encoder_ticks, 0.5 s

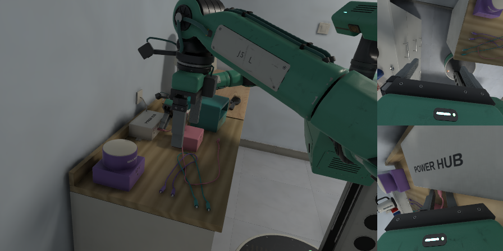R joints 80 38 -92 75 -60 52 -156, 718 -136 38, 11 66 -74, 1 -75 -66, 27. L joints 156 70 -133 105 114 -105 30, 467 460 349, 0 0 -100, 0 -100 0, 110. Torso joints 524. Base. Camera 349 959 588, 20 -89 -41, -96 -27 12
2955,2481,996,2903,1363,2635,270,27,3819,2843,537,3239,3344,855,2388,110,524,0,0,2048

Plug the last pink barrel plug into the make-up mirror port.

3073,2545,968,2999,1318,2654,438,27,3820,2843,537,3238,3344,855,2388,110,523,0,0,2048
